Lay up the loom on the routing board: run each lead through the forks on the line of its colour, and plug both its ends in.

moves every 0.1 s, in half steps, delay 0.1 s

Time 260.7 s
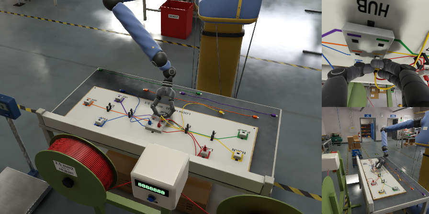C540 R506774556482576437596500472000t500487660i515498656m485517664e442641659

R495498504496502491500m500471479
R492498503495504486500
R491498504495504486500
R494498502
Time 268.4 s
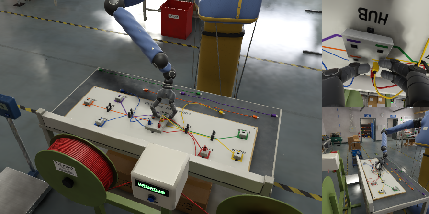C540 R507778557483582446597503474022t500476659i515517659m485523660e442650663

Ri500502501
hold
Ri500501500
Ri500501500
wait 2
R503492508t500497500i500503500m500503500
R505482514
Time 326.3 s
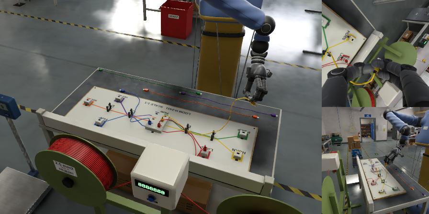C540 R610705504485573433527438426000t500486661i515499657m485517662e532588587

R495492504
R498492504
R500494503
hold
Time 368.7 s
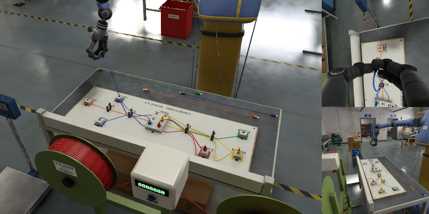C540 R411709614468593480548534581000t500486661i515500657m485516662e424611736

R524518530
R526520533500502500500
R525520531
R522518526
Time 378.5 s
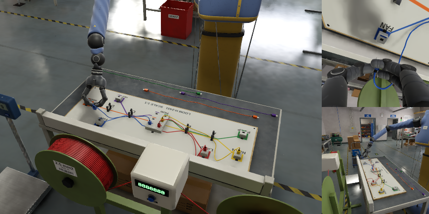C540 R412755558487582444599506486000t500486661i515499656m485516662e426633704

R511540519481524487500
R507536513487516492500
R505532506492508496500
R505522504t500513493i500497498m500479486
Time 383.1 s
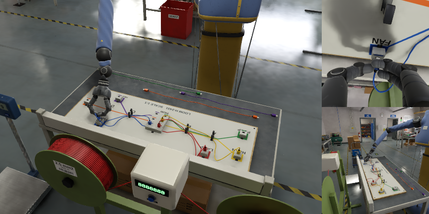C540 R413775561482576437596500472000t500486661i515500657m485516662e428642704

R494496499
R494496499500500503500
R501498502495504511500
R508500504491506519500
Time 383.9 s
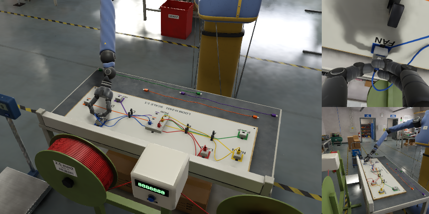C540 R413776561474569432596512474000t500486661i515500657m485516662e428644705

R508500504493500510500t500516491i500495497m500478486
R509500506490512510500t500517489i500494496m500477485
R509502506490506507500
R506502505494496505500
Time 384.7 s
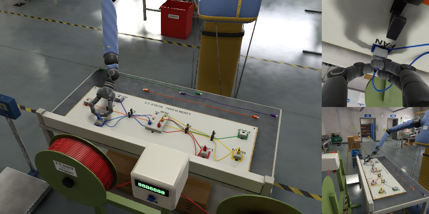C540 R414776562469561427595518475000t500486661i515498656m485516662e429647706

R507498510503502498500
R505500511499498496500
R504500512493496497500
R506500508496504505500
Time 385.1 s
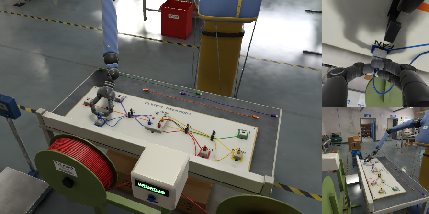C540 R415776563471561427596516475000t500486661i515498656m485516662e429646707

R508500504503510510500
R505500496505506504500
R499498496506498495500
R498498497
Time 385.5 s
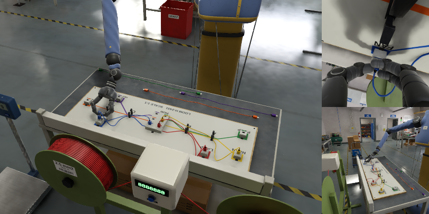C540 R415776563466561428594519472000t500486661i515498656m485516661e429647706

hold
hold
R501498502502500499500
R502498499508500497500
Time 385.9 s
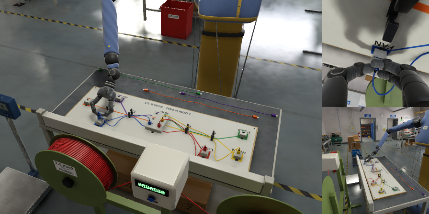C540 R415776563468562429595518473000t500486661i515498656m485516661e429646706

R502498499514500495500
R503496500519500492500
R502496503522500489500
R501496502525500490500t500514492i500497498m500480488
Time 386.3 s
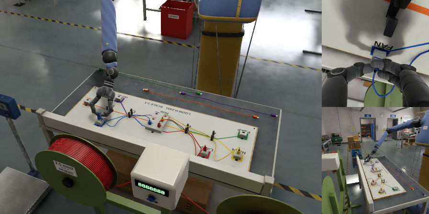C540 R415777563472571436596516475000t500486661i515498656m485516661e429645705

R502498499525500490500e505496462
R500500497521498492500t500512493i500499499m500481489
R502502499515498494500t500514492i500497498m500480488
R501506502505502496500t500516490i500496497m500479487
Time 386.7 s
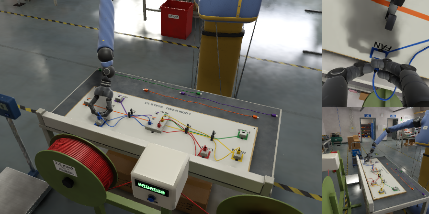C540 R415777563477582447597513479000t500486661i515499657m485516661e429642700

R501510502498506497500t500517489i500495496m500478486
R501512502501500502500
R502514499507492507500
R502516499505496504500
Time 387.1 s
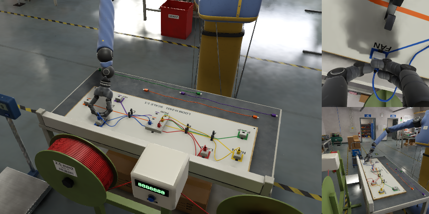C540 R415777563477583448597513478000t500486661i515498656m485516661e429643699

R500514500499502498500
Rt500519486m500480491
hold
hold
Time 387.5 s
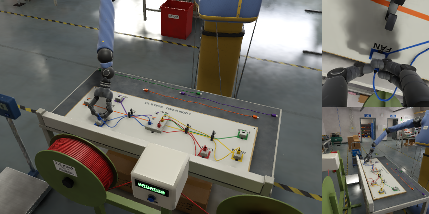C540 R415778563477583448597513479000t500486660i515498656m485517661e429643698

R502502503
R504494502t500514491i500496497m500484493
R504494502498500501500t500505497i500499499m500494498
Rt500499500i500501500m500501500
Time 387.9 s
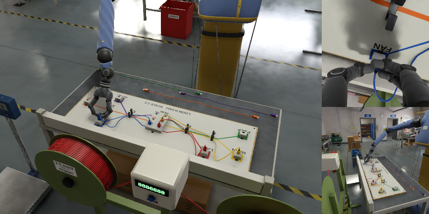C540 R415778563478583449597513479000t500487660i515498656m485517662e429643699

Rt500497500i500502500m500502500
R503494500t500496500i500503500m500504499
Rt500495499i500505500m500505499
Rt500492499i500518502m500508499
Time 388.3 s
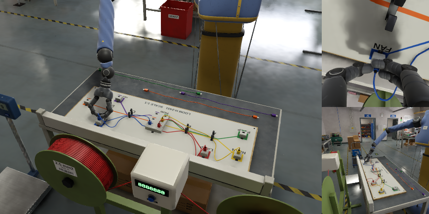C540 R415778563477582448597513479004t500484660i515501656m485519662e429643699

Rt500494499i500518503m500504499
Ri500515503m500500499
Ri500508502m500497499
hold
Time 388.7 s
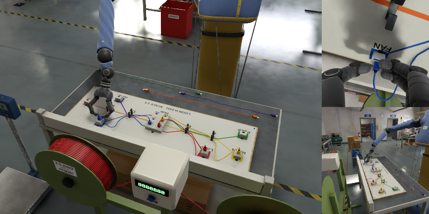C540 R415778563477582448597513479021t500478659i515518659m485524660e429643699

Ri500502501m500498500
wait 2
R505490506t500497500i500504500m500503500
R507482513
R510466525i500503500
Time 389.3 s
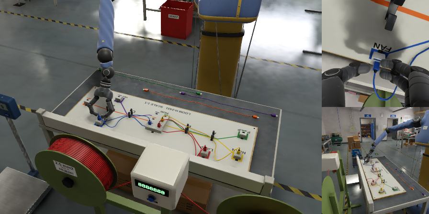C540 R415777563477582448597513479022t500477659i515521660m485522660e429643700

R519452536m500501500
R536440543498502497500
R553434543491502491500
R572434534483502487500
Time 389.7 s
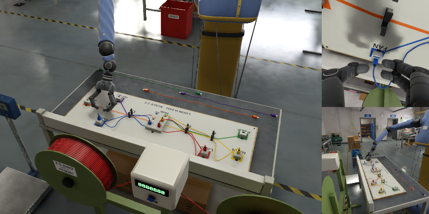C540 R419768570477582447597512478027t500474659i515524660m485524660e426636708

R589440524475502483500
R605454513472504476500
R615470505472504471500
R623486500473504466500e500502510
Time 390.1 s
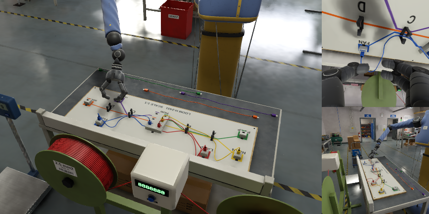C540 R438756575486575436597496474027t500474659i515524660m485524660e425630720

R626498500476504463500
R625502498479504461500
R627506502484504457500
R629506500487504455500
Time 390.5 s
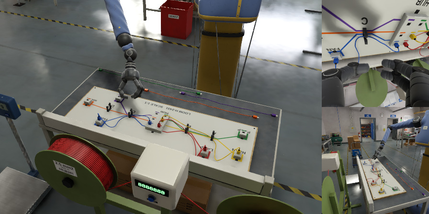C540 R464754575501565424591467473027t500474659i515524660m485524660e425632721

R629508500490504453500
R626508500495502452500
R625506498499500451500e509538469
R625504498505500452500
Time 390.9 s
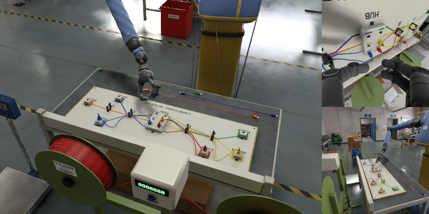C540 R489756575517558420575440473027t500474659i515524660m485524660e427640717

R625504498509502451500
R628506499514502451500
R626506500518500453500
R625504498520498456500e519540454
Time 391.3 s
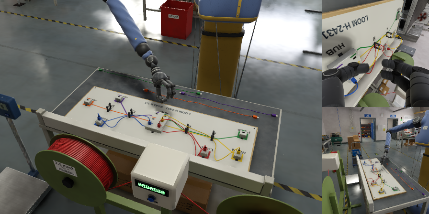C540 R520758574538551423545417467027t500474659i515524660m485524660e429650709

R624504497523498456500e521540450
R626504497527498458500e524544448
R626504497532498462500e527546446
R625502498533500467500e531542440
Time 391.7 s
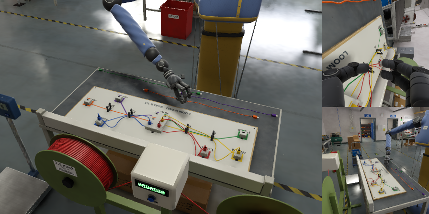C540 R547759573555548432516414452027t500474659i515524660m485524660e434660699

R625504498535500470500
R626504497537500473500
R625502496538500477500
R626502497539500482500e547538419
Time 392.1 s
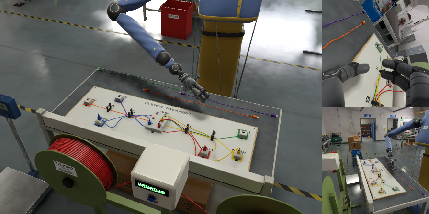C540 R575761573567550445497428431027t500474659i515524660m485524660e442670685

R626502497539500486500e554534411
R626502497539502492500e561534411
R626504497536506496500e570534410
R625510498536508501500e580534405
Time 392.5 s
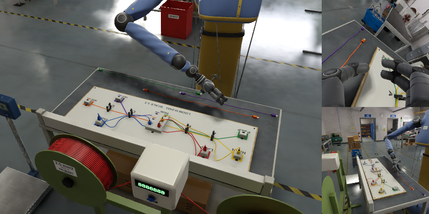C540 R602762572572556459488452413027t500474659i515524660m485524660e455679667

R622516498532508507500e588532404
R620530499528508514500e600532400
R613542499525508521500e612528399
R600554502522506524500e613526411
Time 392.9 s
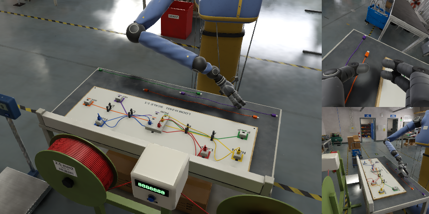C540 R629767572568567470484473405027t500474659i515524660m485524660e474687646

R583558499516506523500e609522426
R560556501511506519500e587520449
R541546502507504513500e562516470
R520532503503502508500
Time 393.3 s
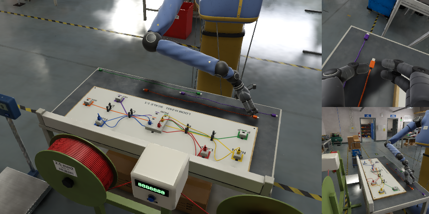C540 R647780571556580477482484403027t500474659i515524660m485524660e497693630

R507518503501500504500
R501508502
hold
hold
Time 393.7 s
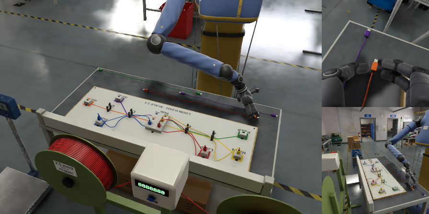C540 R649785572553582478482485403027t500474659i515524660m485524660e502695629

hold
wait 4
R500500500
hold
hold
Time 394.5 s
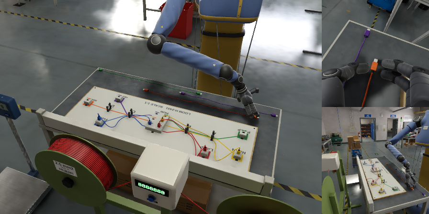C540 R649786571553582477482485403027t500474659i515524660m485524660e502695629

hold
R504500502t500502500i500499500m500499500
R508504504498502501500t500506497i500496498m500495498
R508506504t500503499i500499500m500498499
R505508504t500506497i500495498m500495498
R501508502t500498501i500501501m500501501
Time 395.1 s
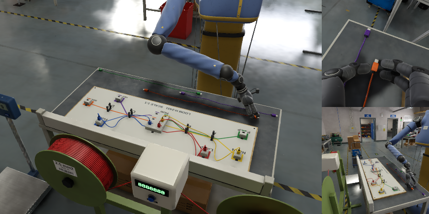C540 R650787572552582477482484403021t500478657i515522659m485521659e502696629

R501508502t500502499i500497499m500497499
R503508500t500497502i500501501m500502501
R504508502i500501501m500501501
R502510503
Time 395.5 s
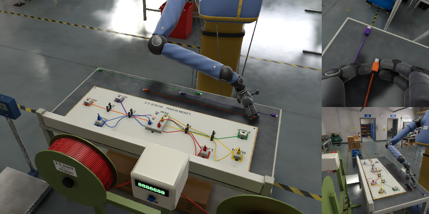C540 R650789572552582477482484403019t500479657i515520659m485520659e503697630

R501510502
R501510502
R501498502
hold
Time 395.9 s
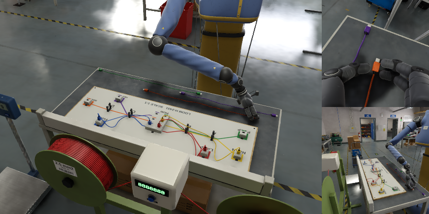C540 R650791572552582476482484403022t500477658i515522660m485521659e503698630

hold
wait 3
Rt500503500i500498500m500498500
R501498502t500505500i500495500m500495500
Rt500505500
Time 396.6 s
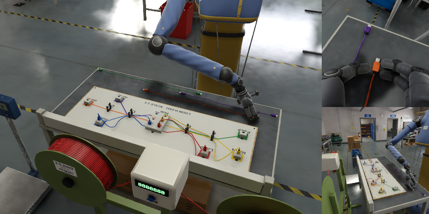C540 R650791572552582476482484403022t500477658i515521660m485521660e503698630

Rt500504500i500495500m500495500
Rt500503500i500495500m500495500
Rt500503500i500495500m500495500
Rt500503500i500495500m500495500
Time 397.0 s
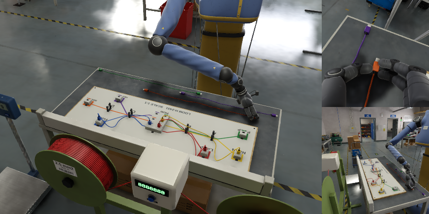C540 R650791572552582476482484403011t500482658i515516660m485516660e503698630

Rt500498500i500495500m500501500
Ri500495500
Ri500495500
Rt500504498i500500499m500497499
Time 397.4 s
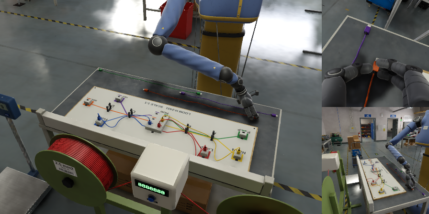C540 R650790572552582476482484403008t500482659i515510660m485515660e503698630

Rt500507497i500499498m500495498
Rt500505498i500501499m500496499
hold
Rt500503499m500496499
hold
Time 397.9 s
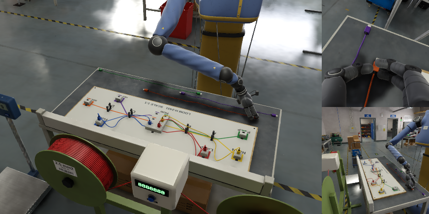C540 R650791572552582476482484403006t500484658i515508659m485515660e503698630

hold
R501492502t500505498i500499500m500494498
R501482502t500508496i500496498m500492497
R496462501498500501500t500507496i500497498
